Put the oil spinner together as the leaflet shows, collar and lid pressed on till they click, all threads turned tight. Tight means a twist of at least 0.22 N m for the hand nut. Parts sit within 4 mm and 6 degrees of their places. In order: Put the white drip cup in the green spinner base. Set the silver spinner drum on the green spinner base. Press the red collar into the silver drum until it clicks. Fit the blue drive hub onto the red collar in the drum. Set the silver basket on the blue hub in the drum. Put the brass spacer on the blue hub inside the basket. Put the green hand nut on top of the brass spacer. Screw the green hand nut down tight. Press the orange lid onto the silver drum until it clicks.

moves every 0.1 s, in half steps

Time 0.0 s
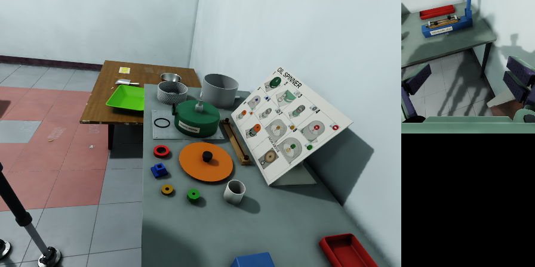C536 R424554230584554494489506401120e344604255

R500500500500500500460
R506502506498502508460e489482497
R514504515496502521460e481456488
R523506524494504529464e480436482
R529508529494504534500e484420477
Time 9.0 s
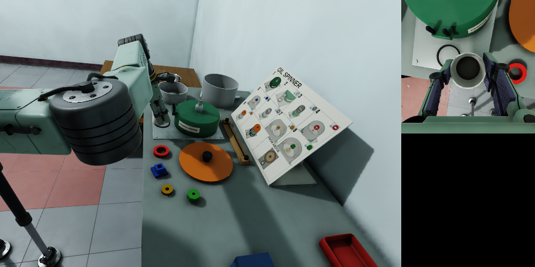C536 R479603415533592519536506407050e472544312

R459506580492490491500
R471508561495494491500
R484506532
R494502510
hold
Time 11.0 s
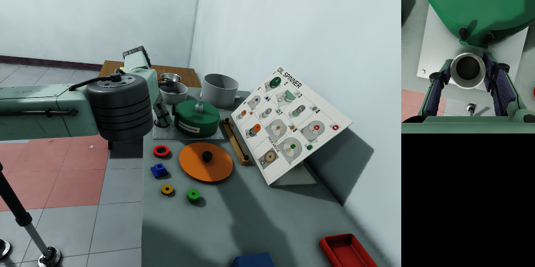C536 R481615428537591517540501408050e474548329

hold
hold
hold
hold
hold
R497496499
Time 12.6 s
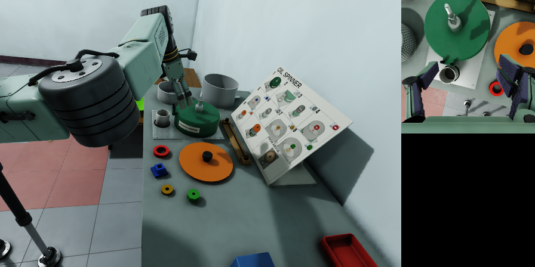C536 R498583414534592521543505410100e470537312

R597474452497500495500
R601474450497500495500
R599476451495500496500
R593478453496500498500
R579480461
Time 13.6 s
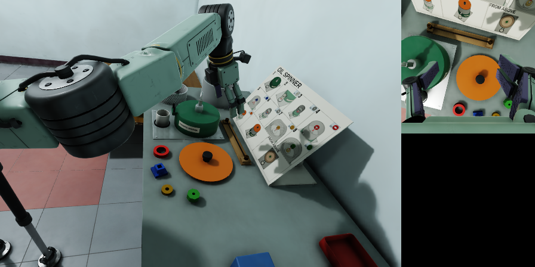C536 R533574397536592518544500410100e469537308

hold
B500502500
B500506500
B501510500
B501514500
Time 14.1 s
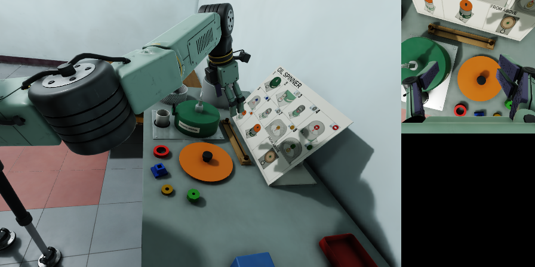C536 R533574399536591518543500410100e470537310

B502518500
B502523500
B502526500
B502529500
B503532500
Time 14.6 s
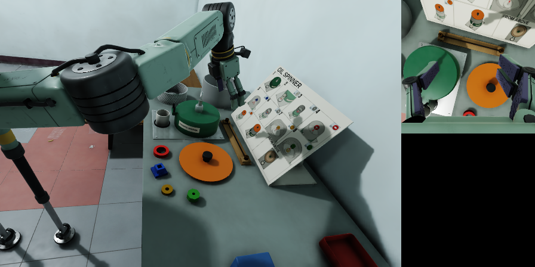C536 R536574412536591518543500410100e472537323

B503535500
B503537500
B503539501
B503541501
B503543500
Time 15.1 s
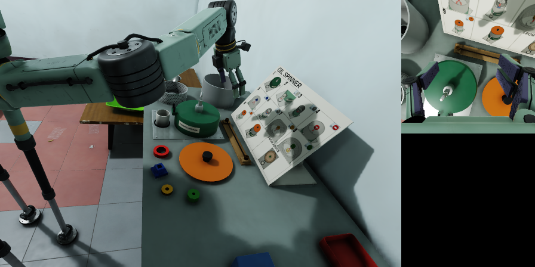C536 R540574432536591518544500410100e476537343

B503544500
B504544500
B504544500
B504544500
B503543500
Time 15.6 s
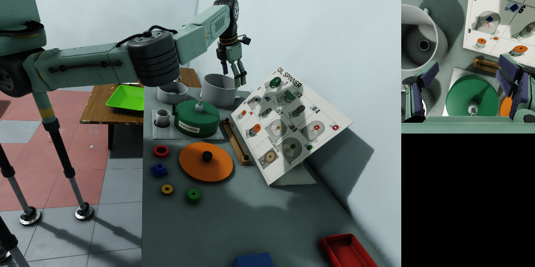C536 R545574455536592518543500410100e481537366

B503543500
B503541500
B503540501
B503538501
B503536500
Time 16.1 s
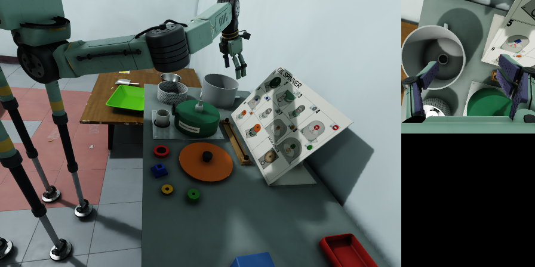C536 R549574478536591518544500410100e485537388

B503532500
R501500497 B503529500
B502526500
B501523500
B501519500
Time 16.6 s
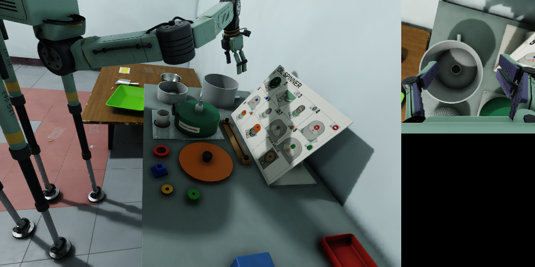C536 R552574492536592518544500410100e488537403

B501515500
B501511500
B501507500
hold
hold
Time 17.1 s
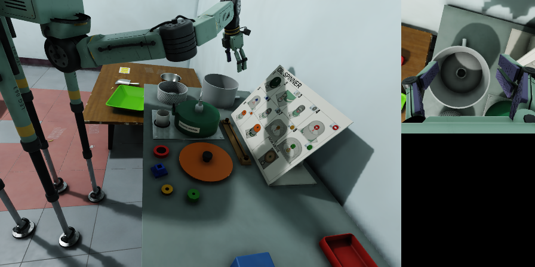C536 R553574498536592518544500410100e490537409

hold
hold
hold
R488504500494488501460
R475506501488478503460
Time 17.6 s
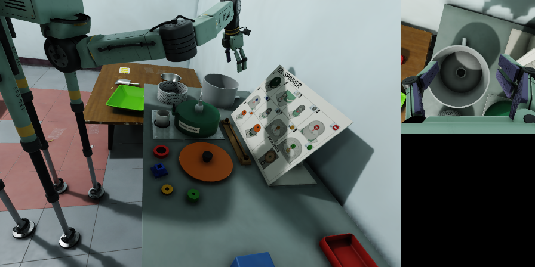C536 R552574497535592517546499411099e489537408

R468506500486470504460
R465508500484468505460
R465508500484466505460
R466508501486468504460
R463508501487466505500
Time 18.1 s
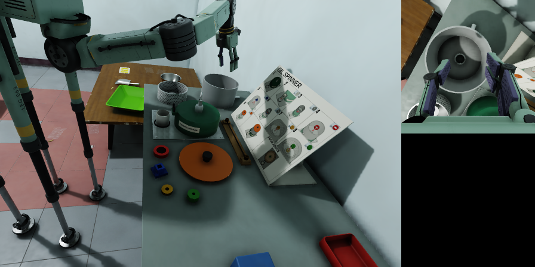C536 R543576498528595514570490430058e489537408

R465508500487466505500
R465508500487466505500
R463510501487466505500
R465510500488466507500
R468512500489466509500
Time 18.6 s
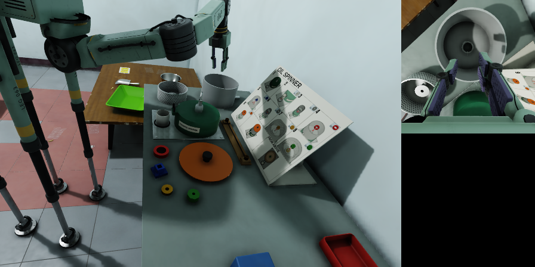C536 R533579497519598510589487457036e490537409

R468514500489466509500
R468516500491466508500
R468518500489466509500
R472520500490468511500
R475524501491466512500
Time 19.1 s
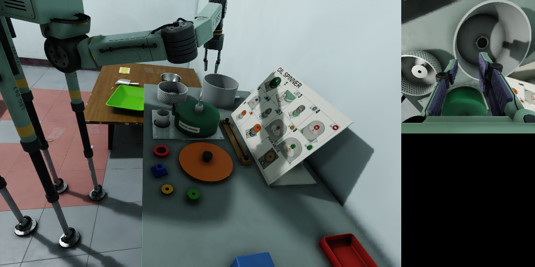C536 R525583497509599505599491488036e491540411

R478526499493466511500
R483524498493470511500
R486522499494474510500
R494512501496486505500
hold
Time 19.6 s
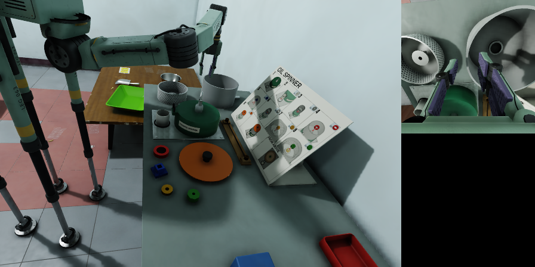C536 R521589497500600500599500513036e492543413

R500500500500500500500
hold
R499504498
R497524499
R497544499
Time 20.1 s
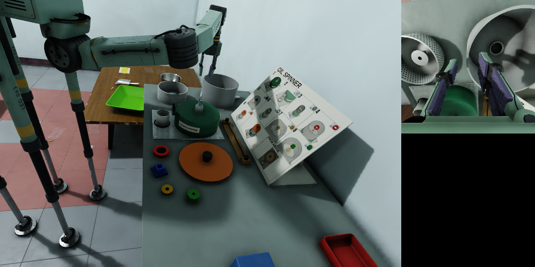C536 R520591497500600500599500513036e492544413

R499554498
R500550500
R500540500
R500530500
R500516500
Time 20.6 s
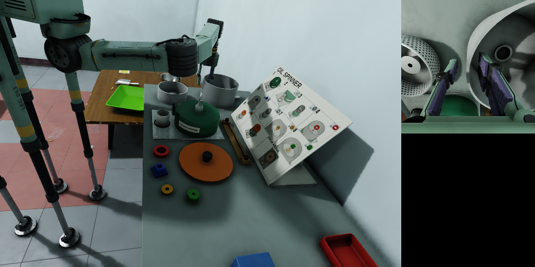C536 R520603497500600500599500513036e493550411

R500506500
hold
R500500500500500500464
hold
hold
hold
